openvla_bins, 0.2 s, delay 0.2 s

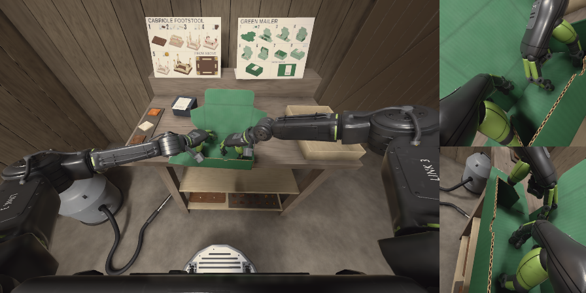R 53 40 669, 0 65 76, -88 -36 30, 53, tips 14 12 124, 23 81 125, 6 78 124, -10 41 63, -21 39 57. L -61 3 671, 17 42 89, -52 80 -28, 91, tips 15 7 124, 24 -100 125, 7 -98 126, -10 -40 66, -21 -39 59. Base. Head 0 49. Camera 1407, 0 -66 -75

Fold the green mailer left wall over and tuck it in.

128 128 128 128 128 128 134 128 127 128 128 129 128 128 129 128 128 128 127 128 129 127 111 131 123 123 137 145 246 128 128 128 128 128 128 127 127 127 128 128 128 128 128 128 128 128 128 128 128
